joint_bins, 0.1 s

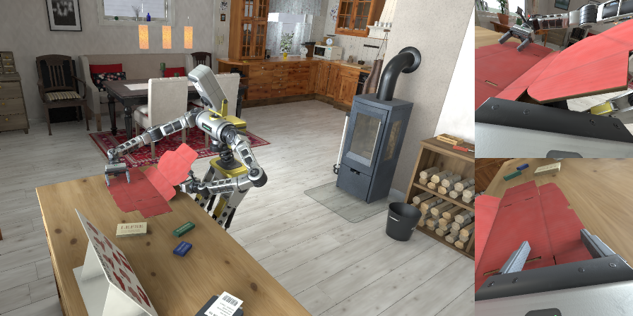R joints 66 19 -73 27 -41 70 -99, 611 -102 847, 12 88 -46, 99 -13 0, 100. L joints 21 71 -58 118 -17 30 -115, 340 118 893, 24 -96 -17, -97 -24 0, 0. Torso joints 387. Base. Camera 1054 1671 1795, -53 -75 -40, -83 55 6

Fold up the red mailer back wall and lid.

128 128 128 128 128 128 128 231 145 123 120 119 114 133 147 0 128 128 128 128
